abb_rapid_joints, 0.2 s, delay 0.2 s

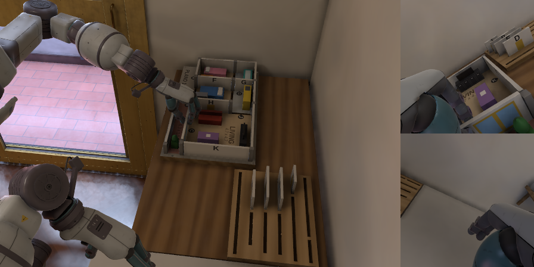R joints 124 43 -76 127 62 -98 81, 651 -74 250, 0 -1 -100, 100 -5 1, 119, tips 21 -14 152, 30 130 154, 6 130 155. L joints 142 110 -119 126 48 -45 44, 550 584 65, 19 3 -98, -96 -21 -19, 3, tips 21 -45 152, 30 -68 154, 5 -69 154. Torso joints 357. Base. Camera 947 -425 1042, -23 68 -70, 95 33 0
T_ROB_R: MoveAbsJ [123.7,43.4,-76.2,126.9,62.0,-97.6,81.1], vmax, fine, tool0;
T_ROB_R: g_MoveTo 119.0;
T_ROB_R: Set_thumb [21.3,-13.6,151.9];
T_ROB_R: Set_index [29.9,129.6,153.6];
T_ROB_R: Set_middle [5.7,130.3,154.5];
T_ROB_L: MoveAbsJ [141.7,110.3,-118.6,125.5,48.1,-45.5,44.0], vmax, fine, tool0;
T_ROB_L: g_MoveTo 2.8;
T_ROB_L: Set_thumb [21.2,-44.9,152.4];
T_ROB_L: Set_index [29.5,-67.6,154.4];
T_ROB_L: Set_middle [5.3,-68.6,154.1];
Set_torso [357.3];
Set_base [0.0,0.0,0.0];

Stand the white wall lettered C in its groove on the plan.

T_ROB_R: MoveAbsJ [123.8,43.4,-76.2,126.9,62.1,-97.6,81.1], vmax, fine, tool0;
T_ROB_L: MoveAbsJ [142.6,110.7,-119.7,125.7,47.7,-45.6,43.8], vmax, fine, tool0;
T_ROB_L: g_MoveTo 0.0;
T_ROB_L: Set_thumb [24.5,-65.9,144.8];
T_ROB_L: Set_index [29.1,-54.2,149.1];
T_ROB_L: Set_middle [5.7,-63.2,151.7];
Set_torso [356.3];
Set_base [0.0,0.1,0.0];
